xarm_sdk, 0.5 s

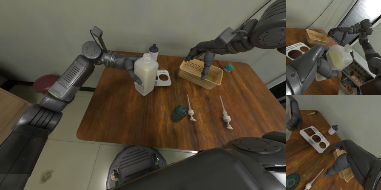R 384 -338 241, -1 0 -100, 100 0 -1, 96, tips 15 -12 123, 21 106 124, 4 106 125, -13 107 122, -28 104 102. L 388 -127 236, -89 -38 -25, -40 92 0, 60, tips 15 -9 124, 21 -83 125, 3 -84 125, -13 -83 121, -28 -82 109. Base. Head -17 48. Camera 150 -22 503, 51 -20 -84, -30 -95 5
right.set_servo_cartesian([383.7, -338.5, 240.7, -179.7, 0.1, 90.0])
right.set_gripper_position(850)
right.move_thumb(14.9, -12.0, 123.1)
right.move_index(21.1, 105.6, 124.2)
right.move_middle(3.9, 106.3, 125.3)
right.move_ring(-12.6, 106.7, 121.6)
right.move_little(-28.2, 104.3, 102.2)
left.set_servo_cartesian([387.7, -126.6, 235.8, -179.3, -75.4, -157.3])
left.set_gripper_position(527)
left.move_thumb(14.9, -8.7, 124.4)
left.move_index(20.6, -82.8, 125.3)
left.move_middle(3.4, -83.6, 124.9)
left.move_ring(-12.9, -83.2, 121.2)
left.move_little(-27.8, -82.0, 109.1)
base.move(0.0, 0.0, 0.0)
head.move(-17.4, 47.9)

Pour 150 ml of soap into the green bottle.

right.set_servo_cartesian([379.3, -342.4, 241.0, -180.0, -0.1, 90.0])
left.set_servo_cartesian([383.0, -130.9, 237.8, -179.7, -75.1, -157.0])
left.set_gripper_position(395)
left.move_thumb(15.9, -45.7, 116.5)
left.move_index(20.0, -62.3, 122.4)
left.move_middle(3.9, -73.3, 123.0)
left.move_ring(-12.4, -77.9, 120.7)
left.move_little(-27.7, -79.0, 109.8)
base.move(-73.2, -80.1, 4.6)
